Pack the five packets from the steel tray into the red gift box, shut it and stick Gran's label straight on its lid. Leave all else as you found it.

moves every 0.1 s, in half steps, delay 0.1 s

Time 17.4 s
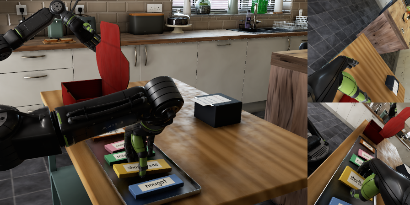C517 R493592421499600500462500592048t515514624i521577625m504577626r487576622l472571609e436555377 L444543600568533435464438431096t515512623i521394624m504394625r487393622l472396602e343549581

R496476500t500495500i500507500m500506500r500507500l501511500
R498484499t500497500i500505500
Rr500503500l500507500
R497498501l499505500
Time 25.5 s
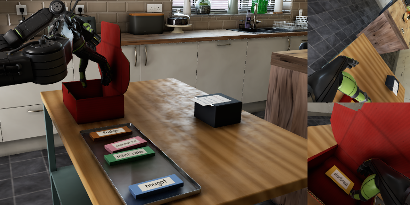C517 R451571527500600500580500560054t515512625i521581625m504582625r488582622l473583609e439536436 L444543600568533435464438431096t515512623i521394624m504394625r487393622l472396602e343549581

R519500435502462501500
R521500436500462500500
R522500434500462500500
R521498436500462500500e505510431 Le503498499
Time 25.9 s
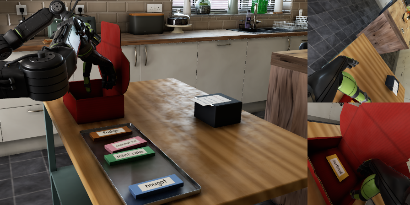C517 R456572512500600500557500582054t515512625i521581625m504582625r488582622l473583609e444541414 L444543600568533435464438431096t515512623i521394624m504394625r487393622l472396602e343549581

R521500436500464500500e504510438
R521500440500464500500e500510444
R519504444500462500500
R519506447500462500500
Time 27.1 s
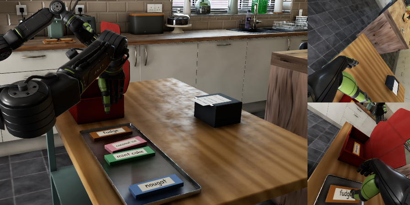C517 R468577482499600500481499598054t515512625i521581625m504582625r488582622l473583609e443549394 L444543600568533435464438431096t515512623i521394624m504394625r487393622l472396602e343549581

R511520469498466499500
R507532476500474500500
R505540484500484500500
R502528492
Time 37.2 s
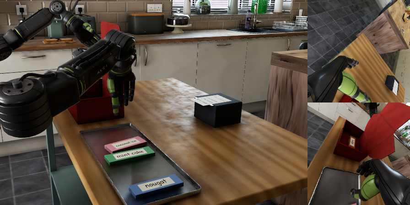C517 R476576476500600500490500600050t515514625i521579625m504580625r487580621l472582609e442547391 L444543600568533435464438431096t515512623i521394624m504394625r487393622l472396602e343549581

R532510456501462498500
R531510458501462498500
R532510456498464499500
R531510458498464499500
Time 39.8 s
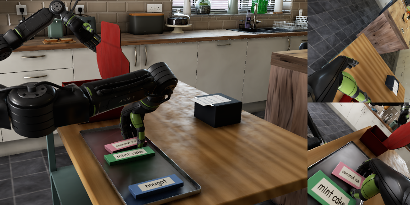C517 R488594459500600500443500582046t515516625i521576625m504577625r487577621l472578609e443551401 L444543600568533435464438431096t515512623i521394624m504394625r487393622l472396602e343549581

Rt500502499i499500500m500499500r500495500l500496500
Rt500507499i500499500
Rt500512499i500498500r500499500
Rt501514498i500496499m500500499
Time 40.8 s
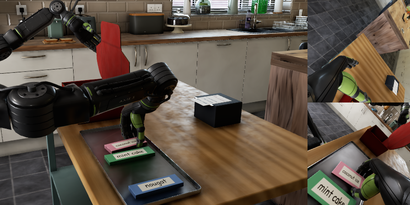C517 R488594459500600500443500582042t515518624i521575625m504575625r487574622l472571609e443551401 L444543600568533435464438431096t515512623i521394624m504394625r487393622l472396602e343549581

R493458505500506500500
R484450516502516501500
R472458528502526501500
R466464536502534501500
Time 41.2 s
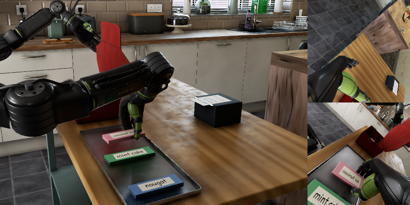C517 R485586463500600500453500588042t515518624i521575625m504575625r487574622l472571609e443550397 L444543600568533435464438431096t515512623i521394624m504394625r487393622l472396602e343549581

R464468539500536500500
R463470541500538500500
R463470541502538501500
R463468541502538501500e500484488
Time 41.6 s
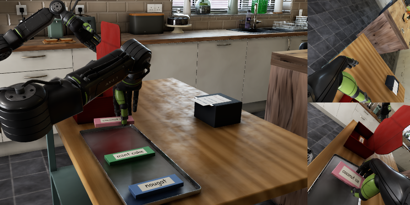C517 R479581471500600500475500597042t515518624i521575625m504575625r487574622l472571609e442549392 L444543600568533435464438431096t515512623i521394624m504394625r487393622l472396602e343549581

R465470540499538502500e500478493
R464472542499538502500
R465476544502538501500
R469478546502538501500
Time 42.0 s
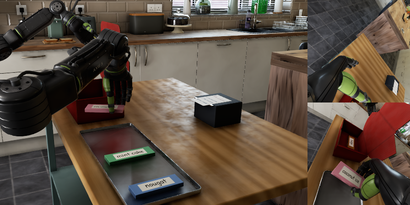C517 R471575481500600500507500600042t515518624i521575625m504575625r487574622l472571609e442545390 L444543600568533435464438431096t515512623i521394624m504394625r487393622l472396602e343549581

R469480549502538501500
R468484551500538500500
R470488552500538500500
R473490554500538500500
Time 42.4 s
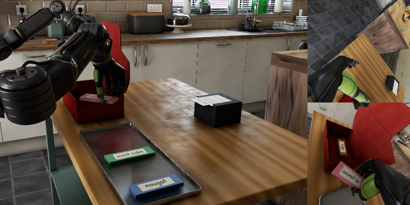C517 R464572492500600500534500594042t515518624i521575625m504575625r487574622l472571609e443541397 L444543600568533435464438431096t515512623i521394624m504394625r487393622l472396602e343549581

R474494557500538500500
R475496559502538501500
R476498558502538501500
R476498558500538500500t499512498m500497500r501497499e496476574
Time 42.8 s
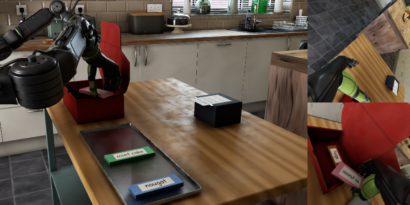C517 R460571504500600500556500583042t515518624i521575625m504575625r487574622l472571609e444539406 L444543600568533435464438431096t515512623i521394624m504394625r487393622l472396602e343549581

R476498558500538500500
R477496560500538500500
R476498558500538500500
R477502556500536500500r500498500
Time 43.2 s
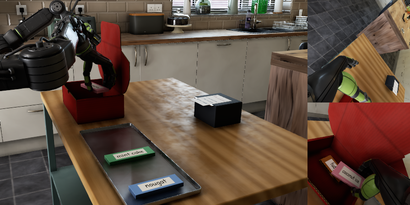C517 R455571519500600500579500561042t515518624i521575625m504575625r488574621l472571609e442534427 L444543601568533435464438431096t515512623i521394624m504394625r487393622l472396602e343549581

R480510551502532501500
R483528541502526501500
R489548531500518500500
R493562519
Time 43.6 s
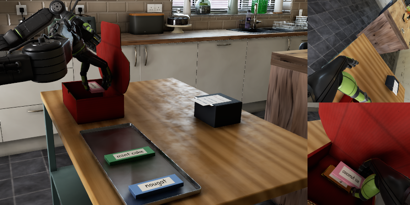C517 R451577529499600500590501544042t515518624i521575625m504575626r488574622l472571609e437536440 L443543601568533435464438431096t515512623i521394624m504394625r487393622l472396602e343549581

R497568510e495534516
R498554503e498524508
R498534499
hold
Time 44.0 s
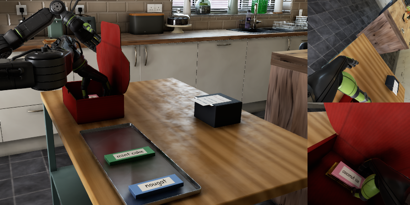C517 R451588531500600500590500543042t515518624i521575625m504575626r488574622l472571609e437541442 L444543600568533435464438431096t515512623i521394624m504394625r487393622l472396602e343549581

R498502496500502500500
hold
hold
R499502497t500509499i500495499r500498499
Rt500503500i500498500m500499500r500499500
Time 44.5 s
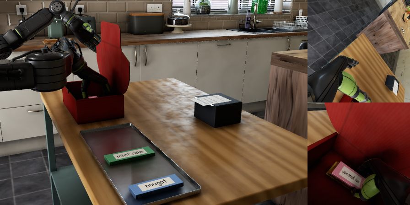C517 R451589531500600500590500543042t515518624i521574625m504575625r488574621l472571609e437542442 L444543600568533435464438431096t515512623i521394624m504394625r487393622l472396602e343549581

Rt500499500i500501500m500501500r500501500l500501500
R498498496t500497500i500504500m500504500r500504500l500504500
R498490496t500495500i500506500m500506500r500506500l500506500
R500476496t500494500i500507500m500506500r500507500l501509500
R503444490t500497500i500504500l501507500
R505416484500498500500t500501500i500499500m500499500r499500500l500504500
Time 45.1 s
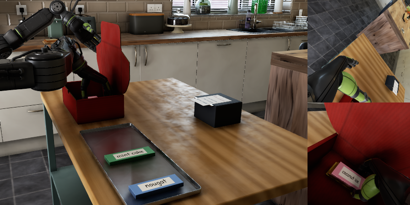C517 R451587530499600500590501543054t515512624i521581625m504581626r488581622l472579609e437539442 L444543601568533435464438431096t515512623i521394624m504394625r487393622l472396602e343549581

R508418470500490500500r500498500
R513442454500482500500e517472450
R521468436500474500500t500501500e524486426
R525486424502468501500
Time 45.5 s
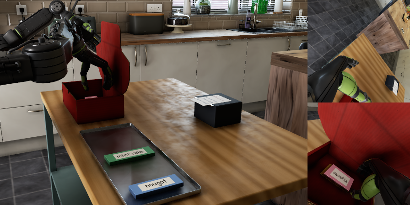C517 R453572523500600500586500551051t515514624i521580625m504580626r488580622l472581609e440533431 L443543601568533435464438431096t515512623i521394624m504394625r487393622l472396602e343549581

R526498418502466501500
R525500417500466500500
R524500419500464500500
R524500422500464500500
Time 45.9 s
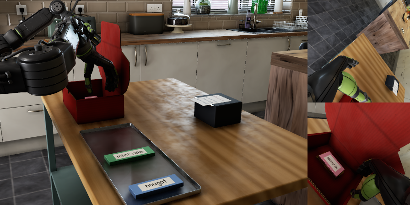C517 R458572508500600500573500568051t515514624i521580625m504579626r488580622l472581609e444536415 L444543600568533435464438431096t515512623i521394624m504394625r487393622l472396602e343549581

R526502423500464500500e496512415
R528504424500464500500
R527506425500464500500
R528506428500464500500
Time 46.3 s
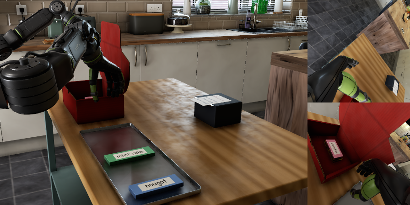C517 R464572492500600500552500586051t515514624i521580625m504579626r488580622l472581609e443539396 L443543600568533435464438431096t515512623i521394624m504394625r487393622l472396602e343549581

R528508431500464500500
R527508433500464500500
R529508434501464498500
R529508434501464498500
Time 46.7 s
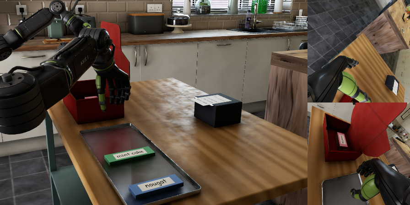C517 R471575476499600500524500597051t515514624i521580625m504579626r488580622l472581609e440544382 L444543600568533435464438431096t515512623i521394624m504394625r487393622l472396602e343549581

R529510434500464500500
R529510434500464500500e495502485
R529510434498464499500
R529508434498464499500
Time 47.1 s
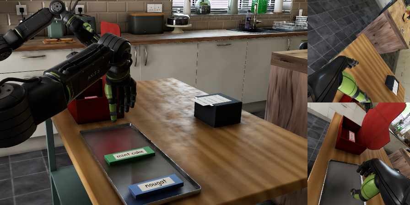C517 R478577461499600500498500600051t515514624i521580625m504579626r488580622l472581609e438546378 L444543600568533435464438431096t515512623i521394624m504394625r487393622l472396602e343549581

R526510434500464500500
R528508435501464498500
R527510437499464497500
R525514441498466499500
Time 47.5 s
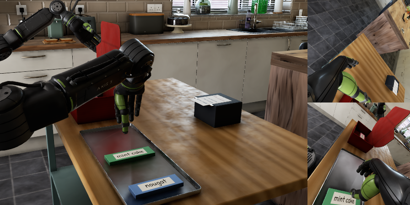C517 R484579447500600501471499596051t515514624i521580625m504579626r488580622l472581609e438547379 L444543600568533435464438431096t515512623i521394624m504394625r487393622l472396602e343549581

R518528457500476500500
R510538475500486500500
R503528488
R499508495498498499500
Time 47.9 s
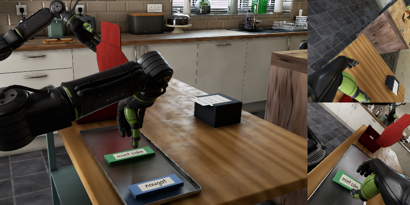C517 R487586440499600501457499590051t515514624i521580625m504579626r488580622l472581609e439549381 L444543600568533435464438431096t515512623i521394624m504394625r487393622l472396602e343549581

hold
R497496501
hold
hold
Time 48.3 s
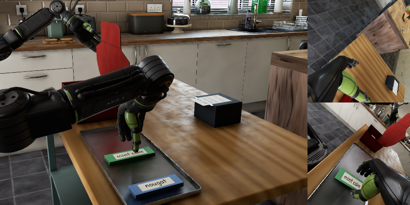C517 R487586439500600500456500590051t515514624i521580625m504579626r488580622l472581609e439549381 L444543600568533435464438431096t515512623i521394624m504394625r487393622l472396602e343549581

hold
R497498501
hold
R497498501
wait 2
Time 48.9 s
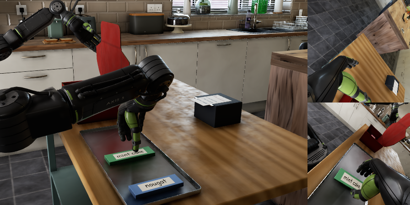C517 R487586440500600500456500590051t515514624i521580625m504579626r488580622l472581609e439549381 L444543600568533435464438431096t515512623i521394624m504394625r487393622l472396602e343549581

R500514500
R499528502
R497532501
R498528499
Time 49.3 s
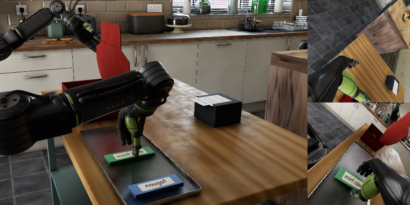C517 R487590440499600500456500590051t515514624i521580625m504579626r488580622l472581609e439550381 L444543600568533435464438431096t515512623i521394624m504394625r487393622l472396602e343549581

R498522499
R498516499e498498499
R498508499e500494500
Rt500501500e501500503
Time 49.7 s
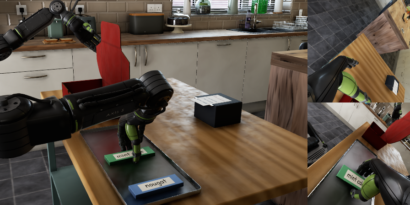C517 R487594440500600500456500590051t515514624i521580625m504579625r488580622l472581609e439552381 L444543600568533435464438431096t515512623i521394624m504394625r487393622l472396602e343549581

hold
Rt500506500i500494500m500495500r500494500l500495500
Rt500511500i500490500r500490500
R498504499i500495500m500495500r500495500l500495500
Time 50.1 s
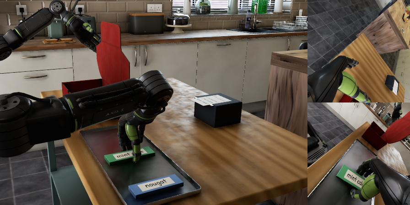C517 R488594440500600500456500590048t515514624i521577625m504577625r488577622l472579609e439551381 L444543600568533435464438431096t515512623i521394624m504394625r487393622l472396602e343549581

Rt500505500i500495500m500495500r500495500l500495500
Rt500500499i499500500m500495500l500495500
Rt500504500i500497500m500499500r500495500l500495500
Rt501509498i500496499r500497500
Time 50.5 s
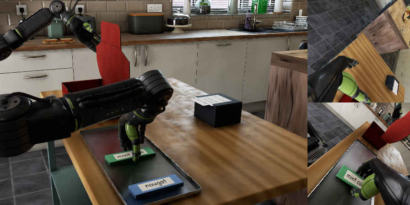C517 R487594440500600500456500590040t515517624i521572625m504572625r488571622l472573609e439551381 L444543600568533435464438431096t515512623i521394624m504394625r487393622l472396602e343549581

Rt501514498i500495499m500500499r500499500
Rr500499499
Rt500513498i500494499m500498499r500498499l501498500
hold
Rr500499500
hold
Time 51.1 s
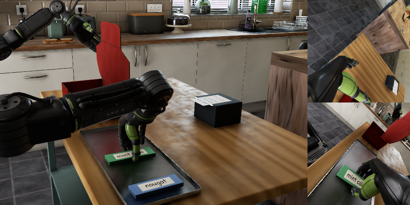C517 R488595440500600500456500590038t515519624i521571625m504572625r487571622l473569609e439551381 L444543600568533435464438431096t515512623i521394624m504394625r487393622l472396602e343549581

hold
R496480500500502500500
R493460508500506500500
R487450527502516501500
R476460546500526500500m500498500r500497499
